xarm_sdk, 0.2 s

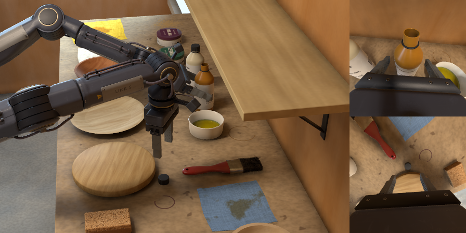R 650 -196 121, 0 0 -100, -50 -86 0, 66. L 833 160 78, 87 0 -50, 0 -100 0, 97. Camera 491 -1422 975, 13 84 -53, 99 -16 -1
right.set_servo_cartesian([649.8, -196.4, 120.9, -179.9, 0.2, -30.2])
right.set_gripper_position(513)
left.set_servo_cartesian([832.7, 160.2, 77.8, -179.8, -60.0, -0.4])
left.set_gripper_position(746)

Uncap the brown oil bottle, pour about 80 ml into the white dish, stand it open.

right.set_servo_cartesian([649.4, -196.6, 121.2, -179.9, 0.2, -30.1])
left.set_servo_cartesian([799.7, 160.9, 91.8, -179.7, -60.0, -0.4])
left.set_gripper_position(831)
